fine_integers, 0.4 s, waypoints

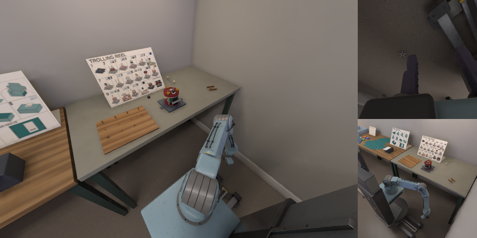R 160 -495 303, 0 0 -100, -89 45 0, 50. Base. Camera 5 135 1297, 57 -44 -70, -61 -79 0
15951,-49476,30273,-16485,26697,-26,4951,0,0,0

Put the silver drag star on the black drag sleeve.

15896,-49444,20270,-16487,26697,-33,4951,0,4,0
